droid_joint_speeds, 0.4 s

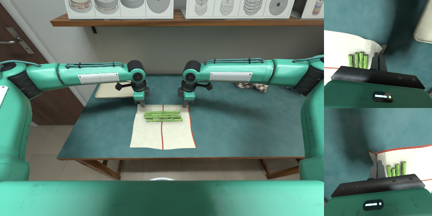R joints 96 35 -104 106 91 -78 -19, 551 -125 814, 1 0 -100, -100 -1 -1, 2. L joints 92 33 -98 105 89 -82 -17, 553 104 814, 0 -1 -100, 100 1 0, 2. Torso joints 505. Base. Head 0 50. Camera 132 0 1291, 64 0 -77, 0 -100 0

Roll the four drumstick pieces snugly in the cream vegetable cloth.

[0.04, 0.04, 0.00, 0.13, -0.09, 0.01, 0.11, 1.00, 0.04, 0.03, 0.01, 0.13, -0.08, 0.01, 0.11, 1.00, 0.000, 0.000, 0.000, 0.000, 0.00, 0.00]
